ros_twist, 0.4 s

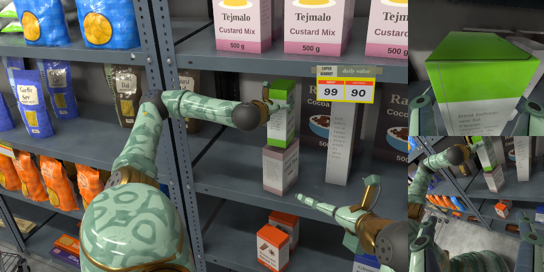R 345 -89 305, 9 93 -35, 90 -23 -37, 83, tips 0 -50 96, 0 49 97. L 487 319 287, 82 55 -17, 56 -83 0, 49, tips 0 29 96, 0 -31 97. Camera 53 -456 697, 23 84 -49, 94 -32 -10

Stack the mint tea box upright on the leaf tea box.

right_twist: {linear: {x: 0.000, y: 0.000, z: 0.000}, angular: {x: 0.00, y: 0.00, z: 0.00}}
right_gripper: {position: 0.083}
right_thumb: {thumb_x: 0.000, thumb_y: 0.000, thumb_z: 0.000}
right_index: {index_x: 0.000, index_y: 0.000, index_z: 0.000}
left_twist: {linear: {x: 0.000, y: 0.007, z: -0.029}, angular: {x: 0.00, y: 0.00, z: 0.00}}
left_gripper: {position: 0.033}
left_thumb: {thumb_x: 0.000, thumb_y: 0.000, thumb_z: 0.000}
left_index: {index_x: 0.000, index_y: 0.000, index_z: 0.000}
